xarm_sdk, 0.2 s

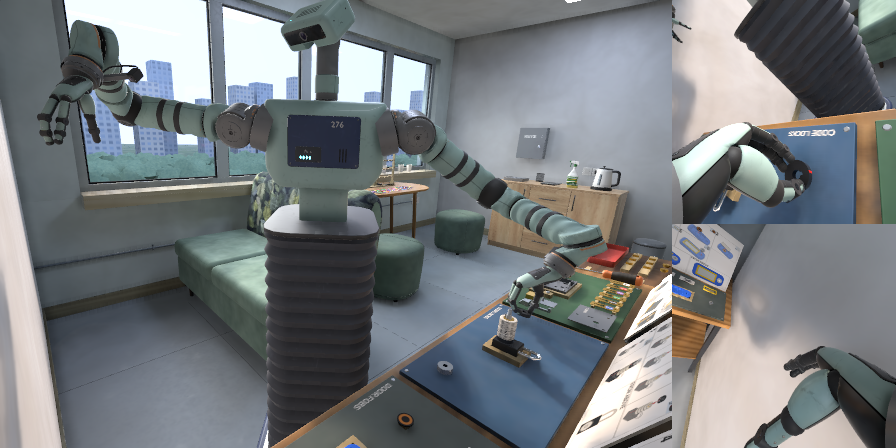R 358 -430 399, 0 0 -100, 100 0 0, 81, tips 13 -10 103, 18 89 104, 3 90 105. L 230 500 34, 0 0 -100, -7 100 0, 18, tips 13 -23 104, 20 -55 105, 6 -54 105. Base. Camera 989 58 421, -97 -2 -25, -3 100 4
right.set_servo_cartesian([357.8, -430.3, 399.2, 179.9, -0.1, 90.0])
right.set_gripper_position(850)
right.move_thumb(12.6, -10.3, 103.3)
right.move_index(17.8, 89.0, 104.3)
right.move_middle(3.4, 89.6, 105.3)
left.set_servo_cartesian([229.6, 500.1, 33.7, 179.9, -0.1, -176.0])
left.set_gripper_position(195)
left.move_thumb(12.6, -23.3, 104.1)
left.move_index(19.8, -55.2, 104.8)
left.move_middle(5.6, -53.5, 104.8)
base.move(0.0, 0.0, 0.0)

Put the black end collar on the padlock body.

right.set_servo_cartesian([357.6, -430.3, 399.3, 180.0, -0.2, 90.0])
left.set_servo_cartesian([247.8, 486.5, 59.4, 180.0, -0.1, -167.0])
left.set_gripper_position(40)
left.move_thumb(13.8, -34.4, 101.5)
left.move_index(19.0, -50.2, 103.5)
left.move_middle(5.4, -48.8, 103.3)
